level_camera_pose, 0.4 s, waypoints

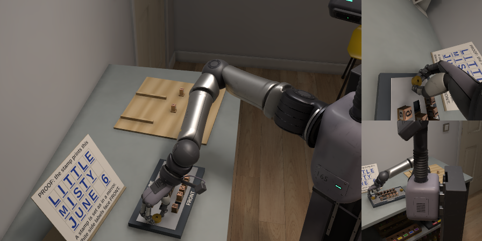R -64 895 751, 1 100 -1, -89 1 -46, 18, tips 12 25 104, 20 57 106, 5 55 105, -8 36 47. Base. Camera 935, 0 61 80, 100 0 0
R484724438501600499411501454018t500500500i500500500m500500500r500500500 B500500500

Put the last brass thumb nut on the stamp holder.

R485724437500600499413500550004t503509498i498488497m501493498 B499499500
